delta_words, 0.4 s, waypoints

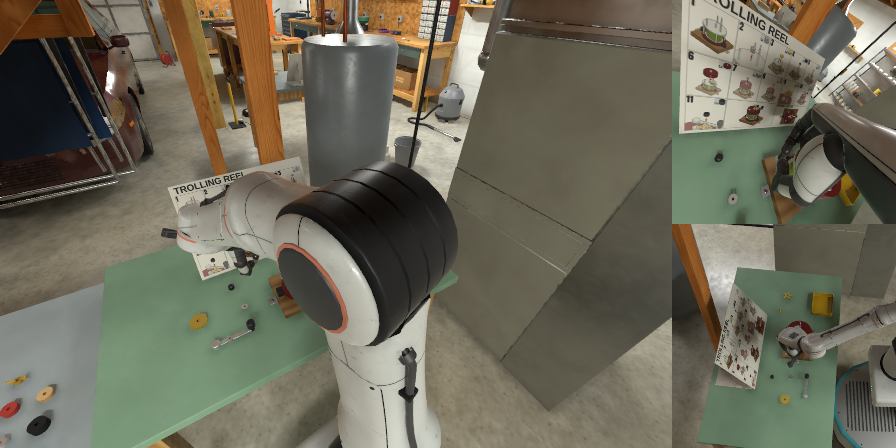R -220 587 548, 2 100 5, 25 -5 97, 2, tips 24 49 155, 26 81 157, 9 64 90, -14 61 81, -31 59 73. Base. Camera 722, 0 63 77, 100 0 0

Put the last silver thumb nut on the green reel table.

R left 77 down 79 near 41 tipnear 1 cw 5 close 2t500504498i501495497m500500500r500500500l501500500 B500500500
